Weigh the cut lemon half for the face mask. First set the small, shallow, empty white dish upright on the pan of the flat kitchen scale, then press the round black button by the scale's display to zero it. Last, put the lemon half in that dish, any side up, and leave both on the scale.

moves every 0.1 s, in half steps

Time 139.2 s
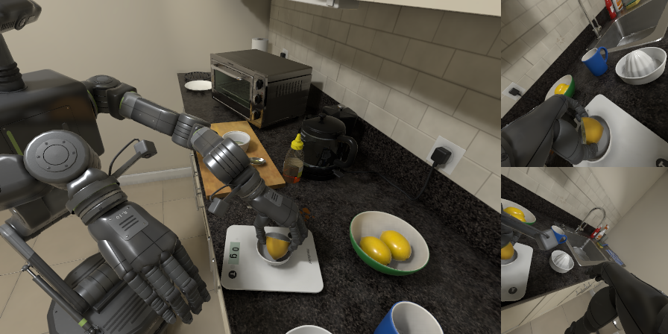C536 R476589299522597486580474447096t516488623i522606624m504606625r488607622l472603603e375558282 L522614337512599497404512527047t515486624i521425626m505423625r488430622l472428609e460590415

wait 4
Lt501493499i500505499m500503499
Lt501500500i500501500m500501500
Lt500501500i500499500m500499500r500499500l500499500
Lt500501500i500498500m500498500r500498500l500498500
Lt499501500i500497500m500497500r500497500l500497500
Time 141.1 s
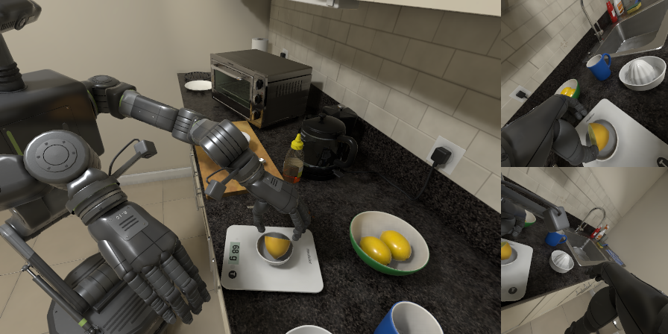C536 R476589299522597486580474447096t516488623i522606624m504606625r488607622l472603603e375558282 L520602339512599497404512527059t515490624i521416626m504416625r488416622l472414609e461585416

L440414552e518482546
L434436556e518490550
L442452550
L462470532
L482486514
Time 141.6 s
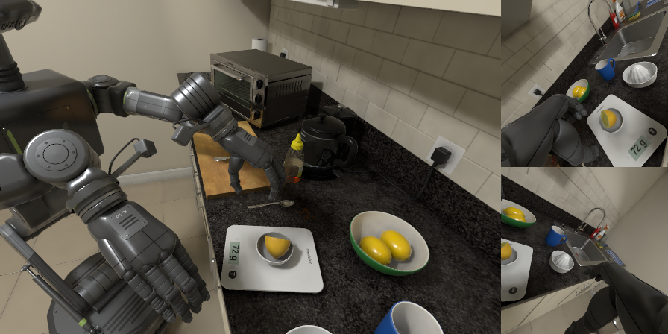C536 R476589299522596486580474447096t516488623i522606624m504606625r488607622l472603603e375558282 L507587350512599496405513527059t515490624i521416626m504416625r488416622l472414609e465582425

hold
hold
hold
hold
hold
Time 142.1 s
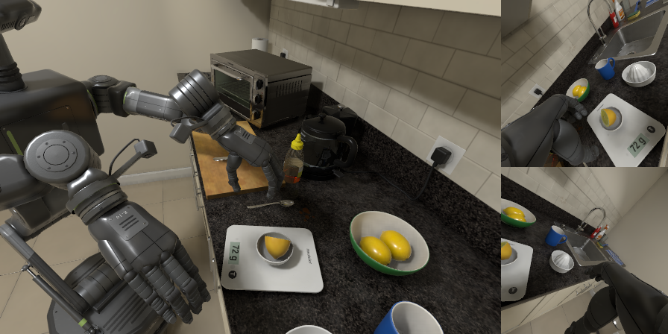C536 R476589299522597486580474447096t516488623i522606624m504606625r488607622l472603603e375558282 L506587350512599497404512527059t515490624i521416626m504416625r488416622l472414609e465582425

hold
hold
hold
hold
hold
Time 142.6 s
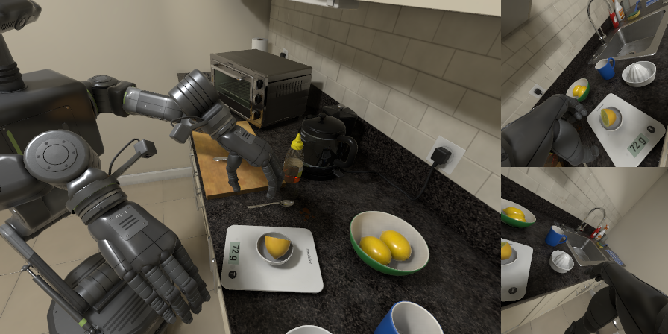C536 R476589299522596486580474447096t516488623i522606624m504606625r488607622l472603603e375558282 L506587350512599497404512527059t515490624i521416626m504416625r488416622l472414609e465582425

done
